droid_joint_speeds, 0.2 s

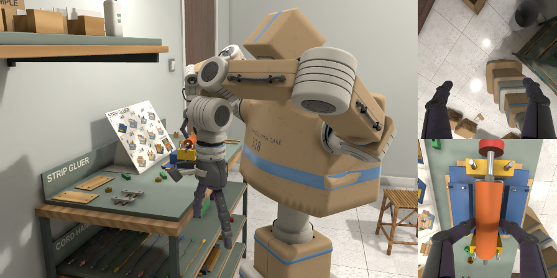R joints 36 132 -71 94 -59 32 -71, 52 -689 941, 0 0 -100, -74 67 0, 37, tips 0 -27 145, 0 26 146. L joints 125 27 -106 101 -84 29 -109, 391 219 995, 0 0 -100, 0 -100 0, 126, tips 0 75 146, 0 -74 147. Torso joints 443. Base. Camera 689 853 1354, -41 -88 -24, -91 42 -1

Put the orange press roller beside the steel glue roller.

[0.05, -0.03, -0.09, 0.01, 0.05, -0.06, 0.01, 0.83, 0.000, 0.000, 0.000, 0.000, 0.000, 0.000, 0.00, 0.00, 0.00, 0.00, 0.00, 0.00, 0.00, 0.00, 0.000, 0.000, 0.000, 0.000, 0.000, 0.000, 0.000, 0.000, 0.000, 0.00]
